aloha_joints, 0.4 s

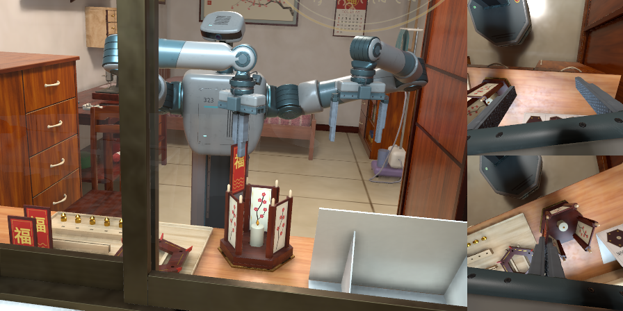R joints 115 13 -94 95 -65 90 -57, 538 31 290, 0 0 -100, 66 75 0, 3. L joints 132 65 -105 116 -64 103 -128, 463 379 322, 0 0 -100, 0 100 0, 128. Torso joints 641. Base. Camera 1818 -69 655, -96 6 -28, 5 100 4
[2.305, 1.126, -1.836, 2.016, -1.118, 1.800, -2.241, 1.00, 2.014, 0.220, -1.634, 1.659, -1.140, 1.565, -0.993, 0.02, 0.641, 0.000, 0.000, 0.000]

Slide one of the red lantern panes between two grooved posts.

[2.306, 1.125, -1.836, 2.014, -1.117, 1.802, -2.242, 1.00, 1.928, 0.223, -1.711, 1.737, -1.238, 1.457, -0.947, 0.00, 0.640, 0.000, 0.000, 0.000]
